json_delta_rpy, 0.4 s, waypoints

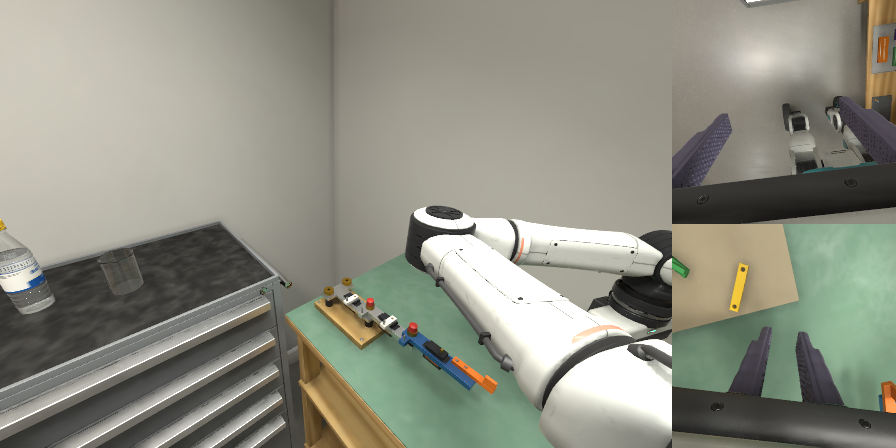R 106 -598 102, 2 3 -100, 39 92 3, 29. L 409 163 319, 0 0 -100, 0 -100 0, 128. Base. Head -40 25. Camera 141 -59 560, 70 -58 -42, -64 -77 0

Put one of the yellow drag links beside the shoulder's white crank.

{"right": {"position": {"x": -57.5, "y": -44.2, "z": -37.6}, "rotation": {"roll": -1.4, "pitch": 1.2, "yaw": -8.5}}, "left": {"position": {"x": 0.0, "y": 0.2, "z": 0.5}, "rotation": {"roll": 0.1, "pitch": 0.0, "yaw": 0.0}}, "base": {"forward": -0.6, "left": 0.0, "turn_left": 0.0}}
